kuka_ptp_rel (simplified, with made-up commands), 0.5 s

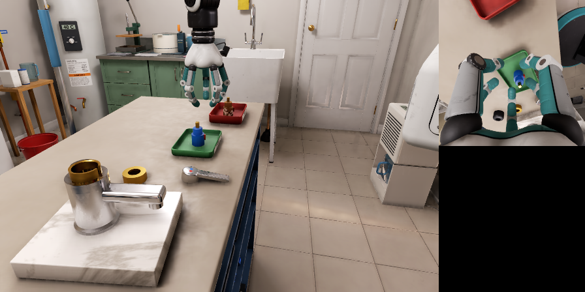R joints 8 46 87 0 46 -134, 659 -82 116, 0 -1 -100, -60 80 0, 56, tips 0 -36 147, 34 -11 147, 21 29 147, -21 29 147, -34 -11 147. Torso joints 758. Base. Camera 150 504 333, 56 -71 -43, -79 -61 -1

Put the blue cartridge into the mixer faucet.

PTP_REL {A1 -5.11, A2 -0.78, A3 4.71, A4 0.00, A5 -3.93, A6 5.12}
GRIP(56.6)
